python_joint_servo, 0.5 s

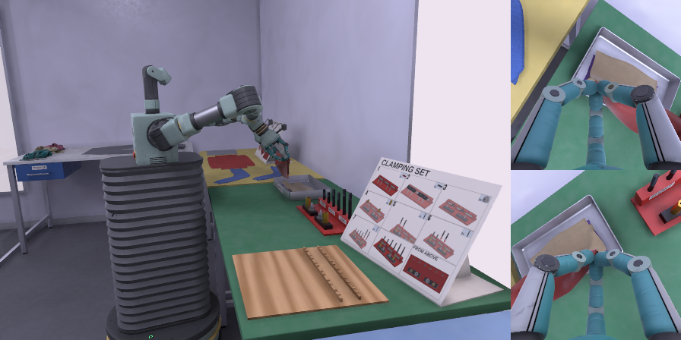R joints 118 37 -118 118 -142 93 38, 566 -223 192, 58 -22 -78, -79 -37 -48, 0, tips 0 -12 145, 6 3 142, -5 3 142. L joints 95 13 -86 97 92 -111 -99, 610 0 193, 62 2 -78, 62 -61 48, 1, tips 0 10 145, 7 -2 144, -7 -4 144. Torso joints 302. Base. Camera -124 -1737 486, 33 92 -20, 94 -34 -3
right.servo_j([2.063, 0.645, -2.054, 2.059, -2.474, 1.631, 0.663])
right.gripper.move(0.000)
right.move_thumb(0.000, -0.012, 0.145)
right.move_index(0.006, 0.003, 0.142)
right.move_middle(-0.005, 0.003, 0.142)
left.servo_j([1.652, 0.227, -1.506, 1.698, 1.611, -1.930, -1.725])
left.gripper.move(0.001)
left.move_thumb(0.000, 0.010, 0.145)
left.move_index(0.007, -0.002, 0.144)
left.move_middle(-0.007, -0.004, 0.144)
torso.move(0.302)
base.move(0.000, 0.000, 0.000)

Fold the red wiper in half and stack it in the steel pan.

right.servo_j([1.994, 0.620, -2.075, 1.895, -2.602, 1.525, 0.666])
right.move_thumb(0.000, -0.002, 0.139)
right.move_index(-0.003, -0.002, 0.137)
right.move_middle(0.004, -0.002, 0.137)
left.servo_j([1.563, 0.173, -1.449, 1.506, 1.333, -1.786, -1.912])
left.gripper.move(0.000)
left.move_thumb(0.000, 0.000, 0.139)
left.move_index(-0.006, 0.003, 0.136)
left.move_middle(0.006, 0.003, 0.136)
